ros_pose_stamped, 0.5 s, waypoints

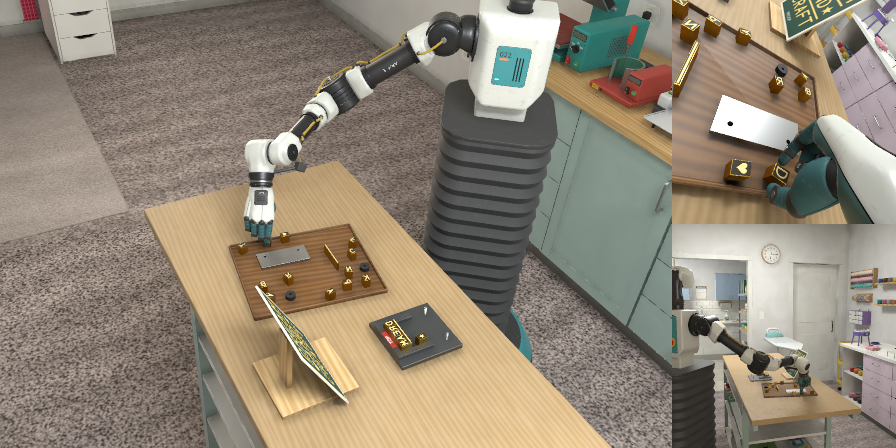R 436 -566 30, 0 1 -100, 98 21 0, 12, tips 15 27 125, 15 66 125, 7 43 75, -10 40 66, -22 39 59. Base. Camera 1835 -168 1204, -78 -12 -61, -19 98 4
pose: {position: {x: 0.4364, y: -0.5663, z: 0.0296}, orientation: {x: -0.629, y: -0.778, z: -0.003, w: 0.003}}
gripper: {position: 0.0124}
thumb: {thumb_x: 0.0152, thumb_y: 0.0273, thumb_z: 0.1247}
index: {index_x: 0.0153, index_y: 0.0663, index_z: 0.1254}
middle: {middle_x: 0.0066, middle_y: 0.0432, middle_z: 0.0746}
ring: {ring_x: -0.0097, ring_y: 0.0402, ring_z: 0.0661}
little: {little_x: -0.0216, little_y: 0.0392, little_z: 0.0592}
base: {forward: 0.0000, left: 0.0000, turn_left: 0.000}

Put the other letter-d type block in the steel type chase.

pose: {position: {x: 0.4366, y: -0.5658, z: 0.0277}, orientation: {x: -0.629, y: -0.778, z: -0.003, w: 0.002}}
gripper: {position: 0.0049}
thumb: {thumb_x: 0.0152, thumb_y: 0.0333, thumb_z: 0.1247}
index: {index_x: 0.0153, index_y: 0.0613, index_z: 0.1254}
ring: {ring_x: -0.0098, ring_y: 0.0402, ring_z: 0.0662}
little: {little_x: -0.0213, little_y: 0.0392, little_z: 0.0587}
base: {forward: 0.0000, left: 0.0000, turn_left: -0.001}
